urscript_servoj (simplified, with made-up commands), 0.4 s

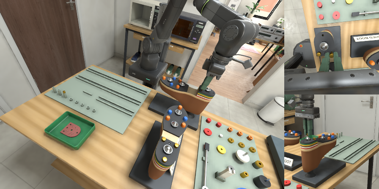R joints -53 33 68 0 78 -37, 438 391 236, 0 0 -100, 100 0 0, 10. Torso joints 412. Base. Camera 982 286 541, -72 -22 -66, -42 89 15
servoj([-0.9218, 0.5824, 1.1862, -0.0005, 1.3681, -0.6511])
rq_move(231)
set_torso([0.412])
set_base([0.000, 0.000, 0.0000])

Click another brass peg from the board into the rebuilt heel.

servoj([-0.9228, 0.6046, 1.2260, -0.0013, 1.3109, -0.6496])
rq_move(254)
set_base([0.000, 0.000, 0.0003])
